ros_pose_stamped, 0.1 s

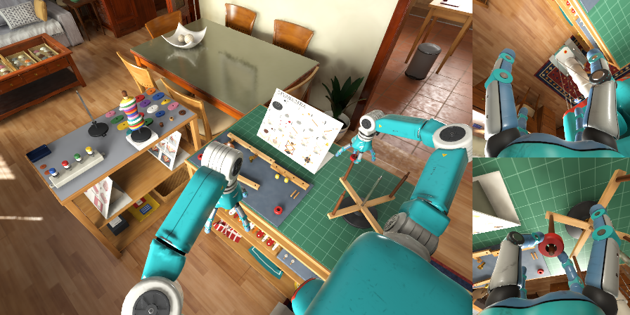R 293 -684 237, 0 -1 -100, -51 86 -1, 32, tips 0 -23 122, 76 0 121, 0 22 123, -76 0 121. L 418 -14 493, 0 0 -100, -1 -100 0, 126, tips 0 73 123, 73 0 123, 0 -73 123, -73 0 123. Base. Camera 145 226 1133, 46 -47 -76, -73 -68 -2
right_pose: {position: {x: 0.2928, y: -0.6841, z: 0.2368}, orientation: {x: 0.264, y: -0.965, z: 0.004, w: 0.003}}
right_gripper: {position: 0.0323}
right_thumb: {thumb_x: 0.0000, thumb_y: -0.0232, thumb_z: 0.1224}
right_index: {index_x: 0.0758, index_y: 0.0000, index_z: 0.1215}
right_middle: {middle_x: 0.0000, middle_y: 0.0225, middle_z: 0.1227}
right_ring: {ring_x: -0.0758, ring_y: 0.0000, ring_z: 0.1214}
left_pose: {position: {x: 0.4182, y: -0.0136, z: 0.4933}, orientation: {x: 1.000, y: -0.003, z: 0.001, w: 0.001}}
left_gripper: {position: 0.1261}
left_thumb: {thumb_x: 0.0000, thumb_y: 0.0727, thumb_z: 0.1231}
left_index: {index_x: 0.0728, index_y: 0.0000, index_z: 0.1231}
left_middle: {middle_x: 0.0000, middle_y: -0.0728, middle_z: 0.1231}
left_ring: {ring_x: -0.0728, ring_y: 0.0000, ring_z: 0.1231}
base: {forward: 0.0000, left: 0.0000, turn_left: 0.000}

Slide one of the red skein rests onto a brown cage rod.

right_pose: {position: {x: 0.2925, y: -0.6833, z: 0.2206}, orientation: {x: 0.264, y: -0.964, z: -0.001, w: -0.010}}
right_gripper: {position: 0.0177}
right_thumb: {thumb_x: 0.0000, thumb_y: -0.0160, thumb_z: 0.1194}
right_index: {index_x: 0.0756, index_y: 0.0000, index_z: 0.1215}
right_middle: {middle_x: 0.0000, middle_y: 0.0118, middle_z: 0.1190}
right_ring: {ring_x: -0.0757, ring_y: 0.0000, ring_z: 0.1215}
left_pose: {position: {x: 0.4184, y: -0.0136, z: 0.4932}, orientation: {x: 1.000, y: -0.003, z: 0.001, w: 0.001}}
